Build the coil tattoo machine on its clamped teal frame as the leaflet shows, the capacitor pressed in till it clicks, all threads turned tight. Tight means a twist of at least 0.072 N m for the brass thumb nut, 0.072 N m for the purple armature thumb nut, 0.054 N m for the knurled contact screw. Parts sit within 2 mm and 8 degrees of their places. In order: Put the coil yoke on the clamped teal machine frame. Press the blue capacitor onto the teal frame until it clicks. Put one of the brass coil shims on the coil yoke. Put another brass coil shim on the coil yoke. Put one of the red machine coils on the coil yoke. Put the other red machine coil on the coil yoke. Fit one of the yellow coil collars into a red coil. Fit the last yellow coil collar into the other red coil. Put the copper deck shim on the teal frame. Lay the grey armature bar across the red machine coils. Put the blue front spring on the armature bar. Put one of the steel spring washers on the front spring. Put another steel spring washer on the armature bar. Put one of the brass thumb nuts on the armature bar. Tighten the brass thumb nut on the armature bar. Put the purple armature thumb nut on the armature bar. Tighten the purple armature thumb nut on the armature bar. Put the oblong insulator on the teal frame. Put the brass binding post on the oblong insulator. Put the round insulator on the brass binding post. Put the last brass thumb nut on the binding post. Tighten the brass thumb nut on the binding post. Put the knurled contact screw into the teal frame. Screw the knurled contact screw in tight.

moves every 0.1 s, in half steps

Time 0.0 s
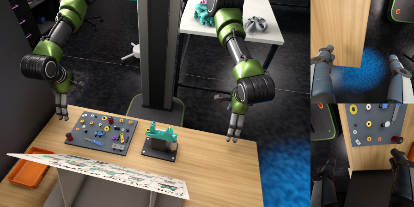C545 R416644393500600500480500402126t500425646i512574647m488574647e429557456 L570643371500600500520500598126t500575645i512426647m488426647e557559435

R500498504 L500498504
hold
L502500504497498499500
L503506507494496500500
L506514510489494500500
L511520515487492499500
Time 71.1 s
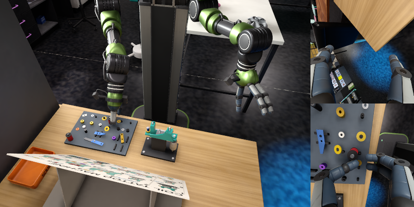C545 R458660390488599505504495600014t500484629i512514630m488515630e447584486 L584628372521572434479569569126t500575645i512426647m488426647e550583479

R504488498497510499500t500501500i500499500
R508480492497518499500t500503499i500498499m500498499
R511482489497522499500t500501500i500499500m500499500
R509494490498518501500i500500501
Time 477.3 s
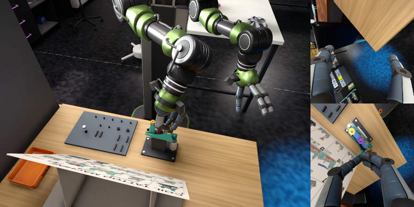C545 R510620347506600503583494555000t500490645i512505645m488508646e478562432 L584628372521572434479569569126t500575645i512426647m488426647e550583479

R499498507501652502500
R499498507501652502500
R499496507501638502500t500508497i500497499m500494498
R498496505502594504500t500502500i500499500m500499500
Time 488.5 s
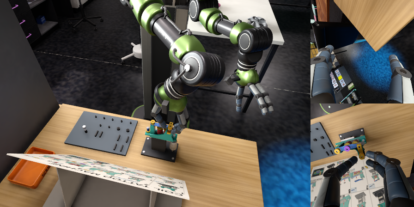C545 R511619346505600498592495462020t500480646i512518647m488516647e484542415 L584628372521572434479570569126t500575645i512426647m488426647e550583480

hold
hold
hold
Rt500501500
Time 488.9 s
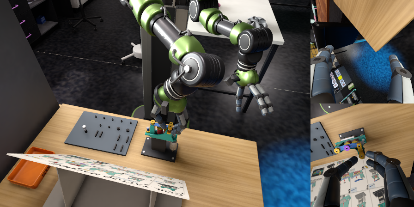C545 R510619346505600498592495462019t500481646i512517647m488517647e484542415 L584628372521572434479569569126t500575645i512426647m488426647e550583479

R498498505
hold
hold
hold
R499498503500468500500
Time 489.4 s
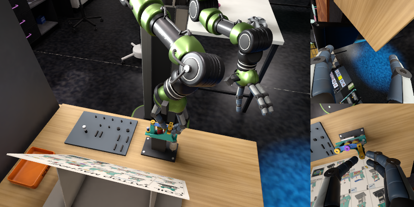C545 R510619346505600498592495462018t500482646i512517647m488517647e484542415 L584628372521572434479569569126t500575645i512426647m488426647e550583479

R501498502500434500500
R503498503500408500500
R503498503500398500500
R502498504498396501500
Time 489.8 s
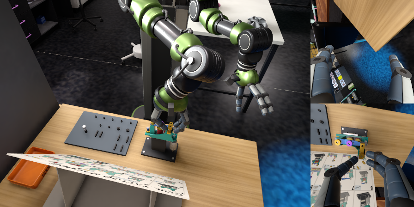C545 R511619346506600500600494505018t500482646i512517647m488517647e483550421 L584628372521572434479569569126t500575645i512426647m488426647e550583479

R502498504498402501500t500502499i500499499m500499499
R500502504498430501500i500498500m500499500
R499506503t500505500i500495500m500496500
Rt500505500m500496500
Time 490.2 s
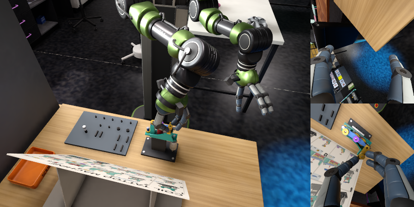C545 R512620346505600503588495548015t500484645i512515647m488516647e481558428 L584628372521572434479569569126t500575645i512426647m488426647e550583479

Ri500495500m500495500
R499500503500500500500t500505500i500497500m500495500
Rt500501500i500499500m500495500
Rm500495500
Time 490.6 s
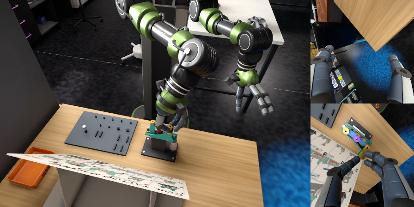C545 R512620346504600502587495549008t500487646i512513647m488510647e481558428 L584628372521572434479569569126t500575645i512426647m488426647e550583479

Rt500500499m500495500
Rt500503499i500497499m500499500
Rt500507497i500494497m500497498
hold
Ri500494498
Rt500506498i500494498
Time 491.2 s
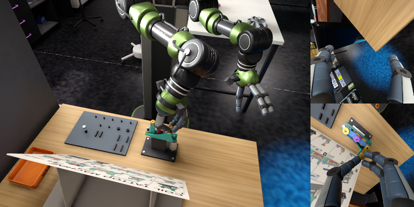C545 R512620346504600503587495549003t500489645i512513647m488505645e481558428 L584628372521572434479569569126t500575645i512426647m488426647e550583479

R499498503500504500500t500506498i500493498
R497498503500532500500t500507498i500492498m500499500
R495498504500566500500t500508497i500491497m500498499
R494498502500590500500m500497499
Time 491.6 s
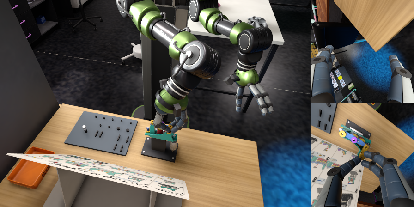C545 R511620346505600501596495528001t500489645i512512647m488503644e482555426 L584628372521572434479569569126t500575645i512426647m488426647e550583479

R493498503500600500500t500509496i500491496
R493498505500602500500t500509496i500490496m500498499
R493498505500598500500t500510496m500498499
R494496507501570502500i500488496m500498499
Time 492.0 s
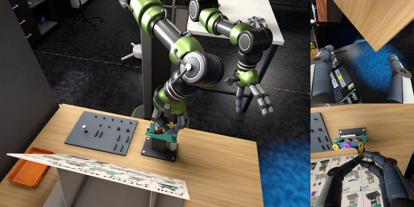C545 R510620345505600498596494471000t500491644i512512647m488502644e484545417 L584628372521572434479569569126t500575645i512426647m488426647e550583479

R495496509501538502500t500510496i500488495m500497499
R498496510t500510495i500487494m500496498
Rt500512494i500487494
Rt500513494i500486494m500496498
hold
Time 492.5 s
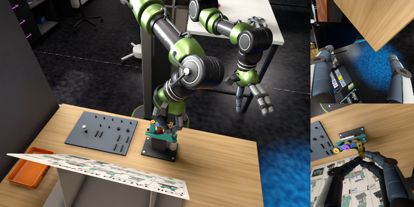C545 R510620346504600497592495461000t500493644i512513647m488501643e485541415 L584628372521572434479569569126t500575645i512426647m488426647e550583480

R501496508t500506497i500492497m500498499
Rt500499500i500499500m500500501
R501494508t500498500i500501500m500501500
R501490508t500497500i500502500m500503500
Rt500500499i500500499m500501500
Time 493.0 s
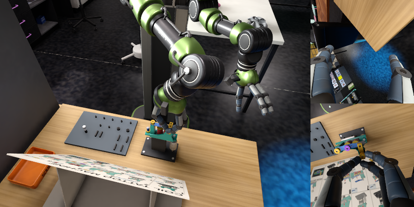C545 R510620346504600498592496461002t500489644i512514647m488501643e485542415 L584628372521572434479569569126t500575645i512426647m488426647e550583480

R500492504499500498500t500500499i500501499m500503500
Rt500495501i500503500m500510502
Rt500493501i500503500m500512502
Rt500492501m500511502
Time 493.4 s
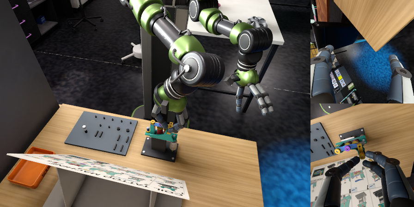C545 R510619347505600498592495461009t500486644i512516647m488507644e484543415 L584628372521572434479569569126t500575645i512426647m488426647e550583479

Rt500497501m500507502
Rm500504501
hold
Rt500501500
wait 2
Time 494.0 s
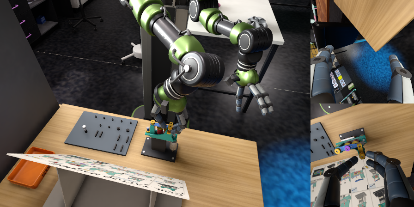C545 R510619346505600498592495461018t500482646i512517647m488517646e484543416 L584628372521572434479569569126t500575645i512426647m488426647e550583479

R501498502500462500500
R503498501500424500500
R503498503500396500500
R503498503500388500500
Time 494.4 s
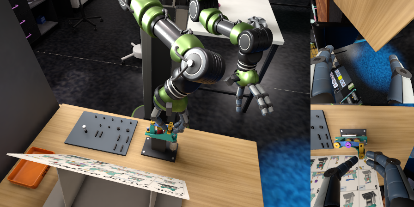C545 R511619346506600500600494494018t500482646i512517647m488517646e484548420 L584628372521572434479569569126t500575645i512426647m488426647e550583479

R502498504498386501500
R502500504499390503500t500501500i500499500
R500502504499420503500t500505498i500497499m500497499
R499504503t500504500i500497500m500497500
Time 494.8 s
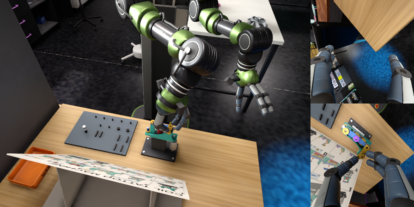C545 R512619346504600503585495552016t500483645i512516647m488516646e480558428 L584628372521572434479569569126t500575645i512426647m488426647e550583479

R499504503t500505500i500495500m500496500
Rm500496501
Rt500504500i500495500m500496500
Rt500499500i500500499m500495500
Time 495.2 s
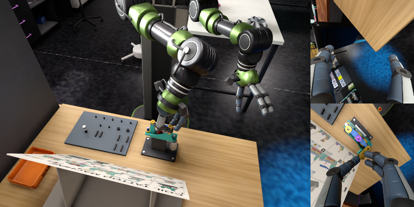C545 R512620346504600503581495558009t500487646i512513647m488512647e480559429 L584628372521572434479569569126t500575645i512426647m488426647e550583479

Rt500499500m500495500
Ri500501500m500495500
Rm500495500
Rt500509496i500493498m500494497
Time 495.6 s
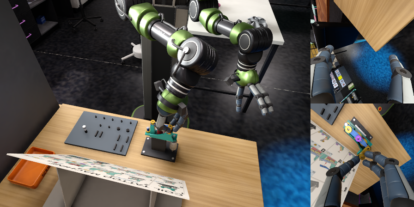C545 R512620346504600503582495558007t500486645i512514647m488506647e480559429 L584628372521572434479569569126t500575645i512426647m488426647e550583479

Rt500519491i500485494m500488493
Rt500522488i500482492m500486492
Rt500521488i500481491
Rt500521488i500479490m500491495
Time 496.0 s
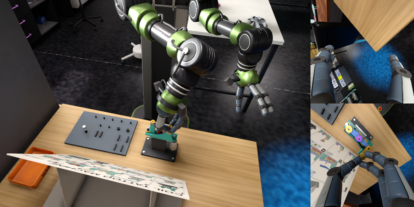C545 R512620346504600503582495558000t500491643i512513646m488497642e480559429 L584628372521572434479569569126t500575645i512426647m488426647e550583479

hold
R500496504499506498500i500478490m500491495
R498498505499536498500
R495498504500572500500t500521489
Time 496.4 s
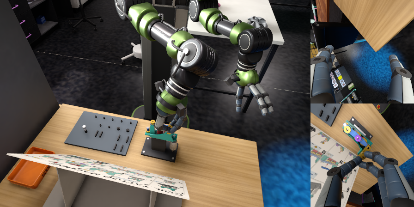C545 R512620346505600502587495549000t500491643i512513646m488497641e480559429 L584628372521572434479569569126t500575645i512426647m488426647e550583479

R493496505500600500500
R495496504500612500500
R495496504500616500500
R494496507501612502500
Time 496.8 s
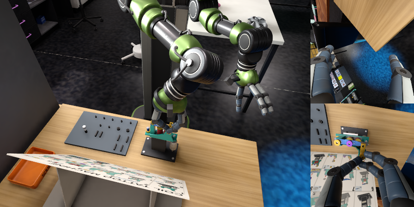C545 R511620346506600499599494488000t500491643i512512646m488497642e483549420 L584628372521572434479569569126t500575645i512426647m488426647e550583479

R494496507501580502500
R496496510503544501500
Ri500478489
Rt500519490
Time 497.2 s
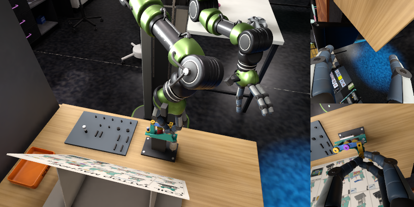C545 R510620345505600498592495462000t500493643i512512646m488497642e484542415 L584628372521572434479569569126t500575645i512426647m488426647e550583480

R500496511
hold
hold
hold
R500494511500500500500t500510495i500488495m500495497
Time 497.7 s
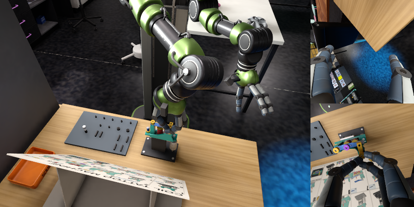C545 R510620345505600498592495462000t500493643i512512646m488497642e484542415 L584628372521572434479569569126t500575645i512426647m488426647e550583480

Rt500501500i500499500m500499500
R502492510t500499500i500501500m500501500
R501490508
Rt500500499i500501499m500501499
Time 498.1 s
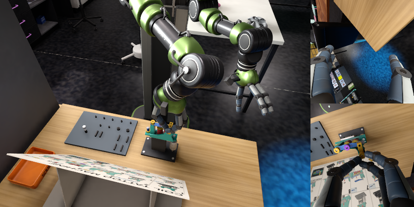C545 R510619346505600498592495462000t500490644i512514647m488499642e484542415 L584628372521572434479569569126t500575645i512426647m488426647e550583480

Rt500499499i500502499m500503500
R500496506t500494500i500505499m500513502
Rt500491501i500505500m500515504
Rt500491502i500502501m500513504
